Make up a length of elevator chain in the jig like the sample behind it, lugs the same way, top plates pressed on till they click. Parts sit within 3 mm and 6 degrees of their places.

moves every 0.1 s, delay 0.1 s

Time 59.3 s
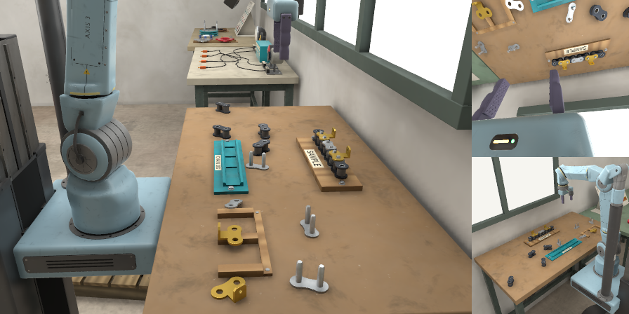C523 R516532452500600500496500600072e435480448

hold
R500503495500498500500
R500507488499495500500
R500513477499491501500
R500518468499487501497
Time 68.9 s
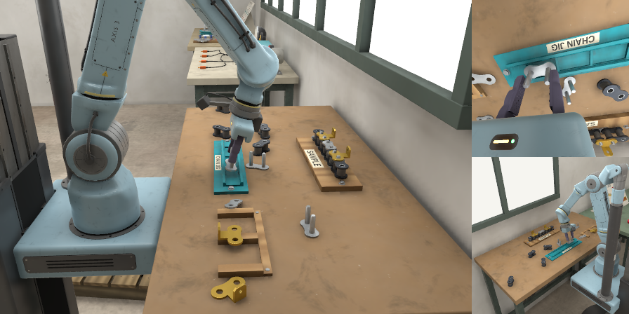C523 R493591465473596503496495600040e452484451

R502507501500500501500
R500506501
R500505500
R500504500
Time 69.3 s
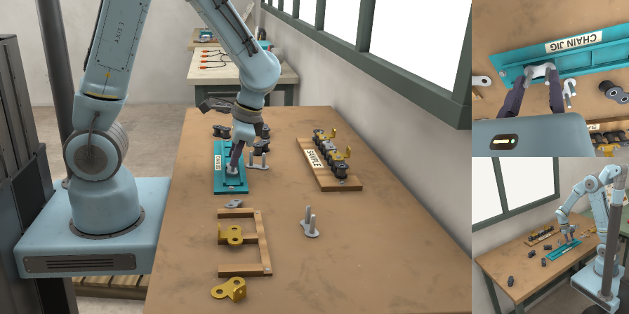C523 R494594465472596503496495600040e455484452

R501502499
R502501498499500499500
R501501498499500497500
R500502500498500494500
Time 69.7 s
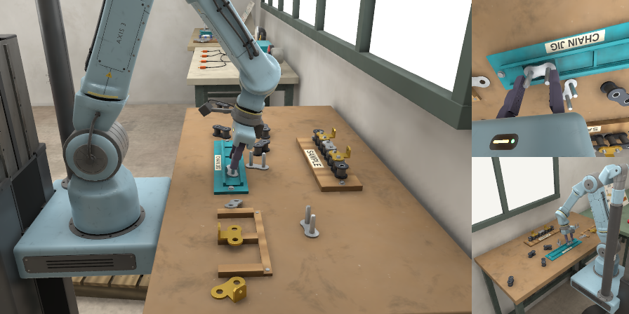C523 R494595465473596503496496600040e456485452

R499503500498500490500
R498502501497500489500
hold
hold
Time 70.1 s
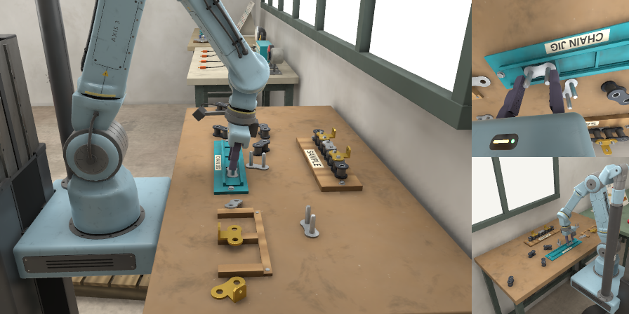C523 R493596465485599500496500600040e450483452

R500500500
hold
R500500500500500499510
R500500500500500499506
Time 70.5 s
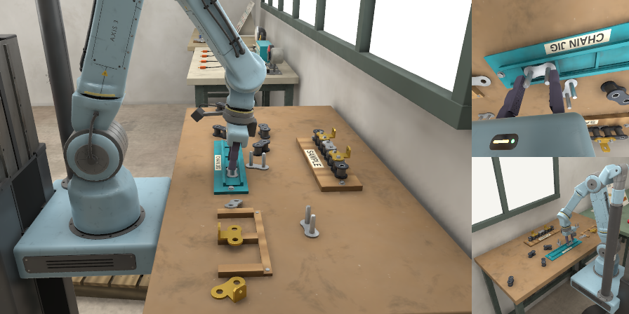C523 R493596465485599499496500600040e450483452

R499500501500500500500
hold
hold
hold
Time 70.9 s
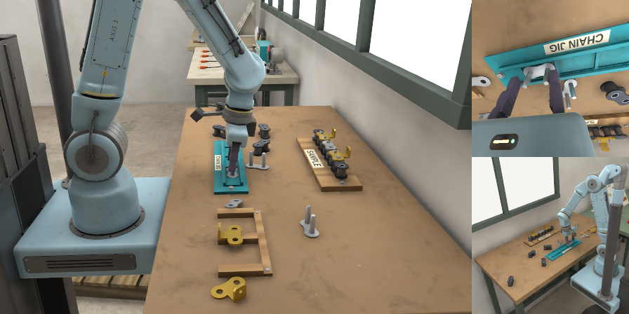C523 R493596465486599499496500600050e450483452

hold
hold
hold
R500491500
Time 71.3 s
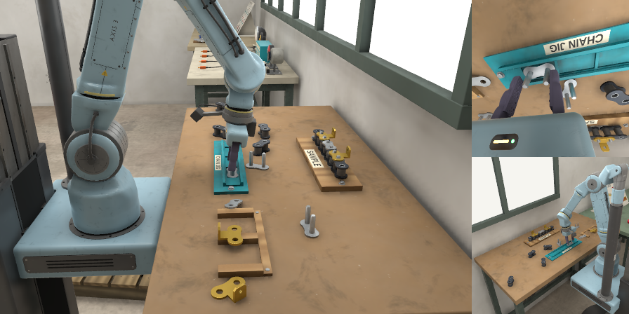C523 R493596465486599499496500600046e450483452

R501481499
R505472493
R511469485500499499500
R519475472500499498500
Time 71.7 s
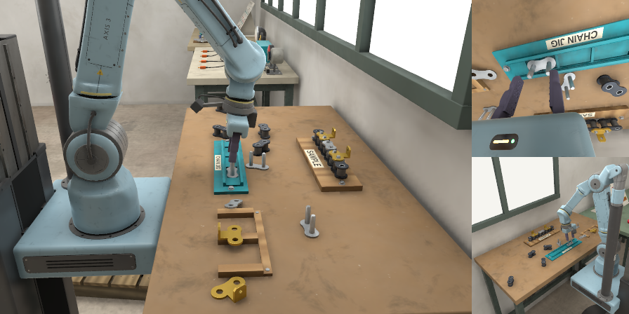C523 R495587463486599499496500600046e442481451

R525486462501499497500
R529495456501499497500
R530498455500499497503
R530500456500498497503
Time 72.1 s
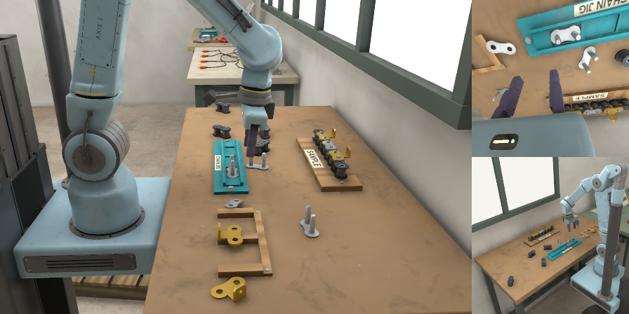C523 R505581447490600500494499600046e446482447

R530500455500498496500
R530500455500499496500
R529501457500499496500
R528505458500499496500
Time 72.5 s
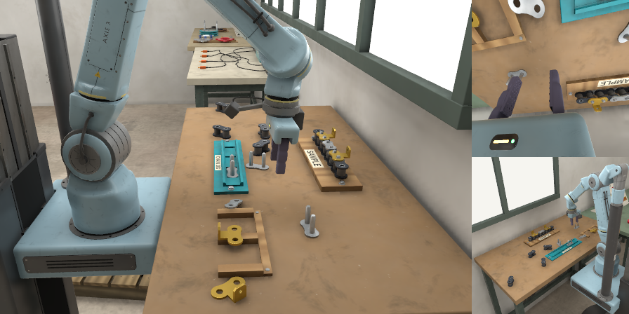C523 R518581427495600500492499600049e456485441

R526508461500499497500
R520514470500499498500
R512519481
R505516492499500499500
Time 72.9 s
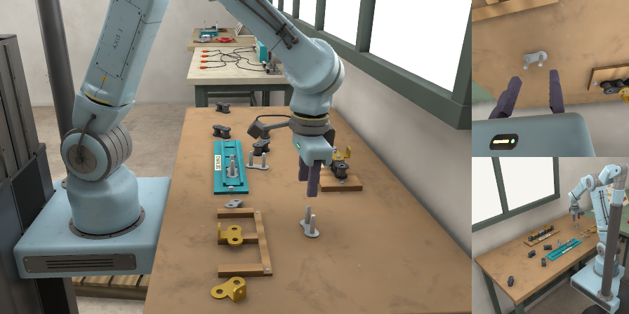C523 R528586412499600501490499599049e466490435

R502511498499500499500
R500506500
R500504500
hold
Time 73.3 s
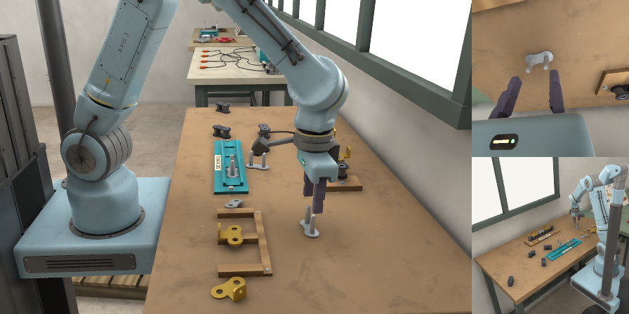C523 R529590411500600500490500599049e468491434

hold
hold
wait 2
R499506500
R499511500
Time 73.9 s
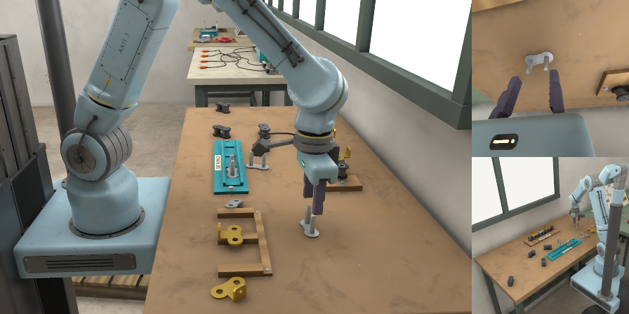C523 R529591411500600500490500599049e469491434

R499514499
R499514499
R500512500
R500508500500500500495
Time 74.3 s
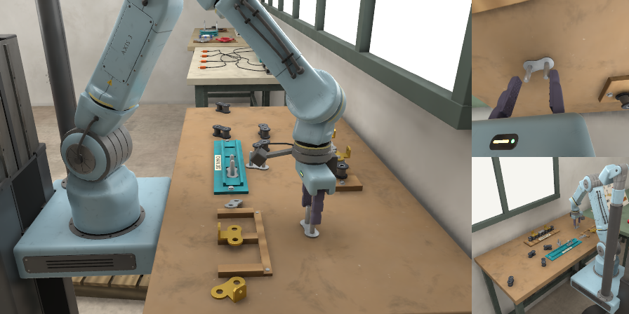C523 R529597411500600500490500599049e472493433

R500503499
R500501498
hold
hold
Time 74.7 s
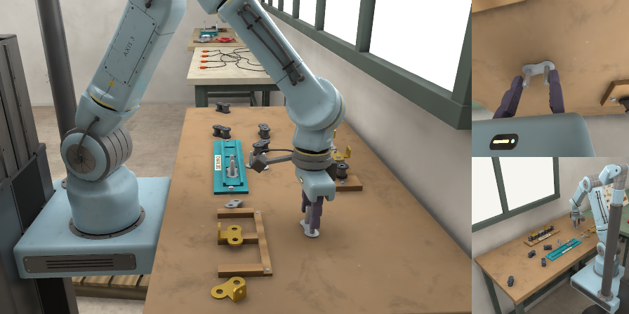C523 R529598410500600500490500599044e472493433

R500499500500500500487
hold
R500500500
hold
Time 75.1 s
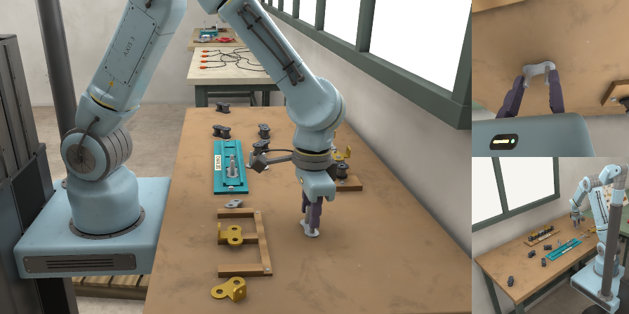C523 R529598410500600500490500599040e472493433

hold
hold
hold
hold
R500491500
